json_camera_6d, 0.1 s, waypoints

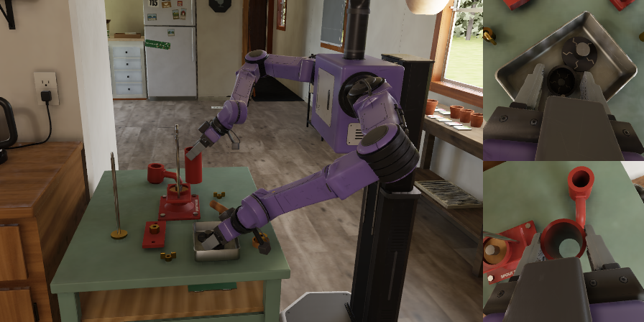R -171 -30 1507, -71 64 28, 8 -33 94, 60. L -69 217 1162, -55 50 67, 65 -25 72, 56. Base. Camera 616, 2 -94 -33
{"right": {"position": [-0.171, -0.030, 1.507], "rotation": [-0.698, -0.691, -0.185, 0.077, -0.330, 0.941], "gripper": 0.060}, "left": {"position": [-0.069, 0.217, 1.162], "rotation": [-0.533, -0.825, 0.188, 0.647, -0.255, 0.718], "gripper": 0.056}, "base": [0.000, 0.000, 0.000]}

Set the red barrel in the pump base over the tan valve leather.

{"right": {"position": [-0.143, -0.063, 1.425], "rotation": [-0.694, -0.677, -0.244, -0.012, -0.329, 0.944], "gripper": 0.049}, "left": {"position": [-0.059, 0.206, 1.150], "rotation": [-0.533, -0.825, 0.186, 0.647, -0.256, 0.718], "gripper": 0.056}, "base": [0.000, 0.000, 0.001]}
